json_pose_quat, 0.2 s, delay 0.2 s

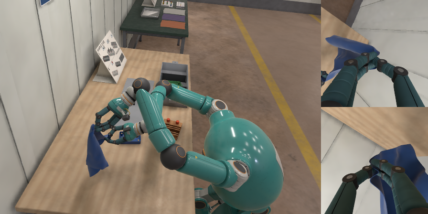R 653 30 191, 90 3 -44, -26 84 -48, 0, tips 0 -2 145, 12 1 147, -12 5 147. L 661 177 386, 68 37 -64, 56 30 77, 0, tips 0 2 144, 12 -2 148, -12 -3 146. Base. Camera 440 984 1087, -2 -81 -58, -100 -4 8
{"right": {"position": [0.653, 0.030, 0.191], "rotation": [0.513, -0.249, 0.810, -0.137], "gripper": 0.000, "thumb": [0.000, -0.002, 0.145], "index": [0.012, 0.001, 0.147], "middle": [-0.012, 0.005, 0.147]}, "left": {"position": [0.661, 0.177, 0.386], "rotation": [0.215, 0.463, 0.777, 0.368], "gripper": 0.000, "thumb": [0.000, 0.002, 0.144], "index": [0.012, -0.002, 0.148], "middle": [-0.012, -0.003, 0.146]}, "base": [0.000, 0.000, 0.000]}

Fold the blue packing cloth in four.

{"right": {"position": [0.650, 0.009, 0.210], "rotation": [0.468, -0.338, 0.800, -0.164], "thumb": [0.000, 0.026, 0.126], "index": [0.012, -0.021, 0.133], "middle": [-0.012, -0.019, 0.134]}, "left": {"position": [0.659, 0.189, 0.379], "rotation": [0.224, 0.509, 0.755, 0.347], "thumb": [0.000, -0.022, 0.127], "index": [0.012, 0.022, 0.133], "middle": [-0.012, 0.017, 0.134]}}
